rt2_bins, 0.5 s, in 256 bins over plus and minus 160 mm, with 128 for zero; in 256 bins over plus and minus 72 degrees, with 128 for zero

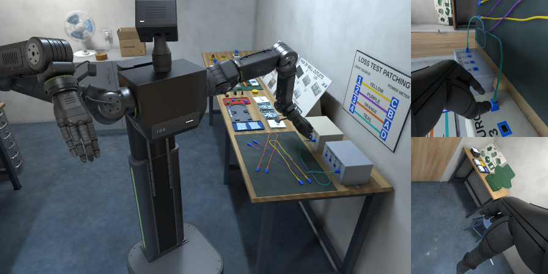R 360 -348 483, 0 0 -100, 100 0 0, 81, tips 13 -10 103, 18 89 104, 3 90 105, -11 90 102, -24 88 86. L 218 667 74, 38 59 -71, -85 52 -2, 7, tips 13 -24 104, 13 -50 105, 5 -37 54, -8 -35 48, -18 -34 44. Base. Camera 967 -453 836, -71 48 -52, 57 82 -1

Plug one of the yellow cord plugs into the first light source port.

0 128 127 128 128 128 128 0 128 128 128 128 128 128 128 128 128 128 128 128 128 128 128 104 84 178 128 128 128 213 128 125 129 128 129 129 128 127 133 128 128 132 129 129 130 128 128 128
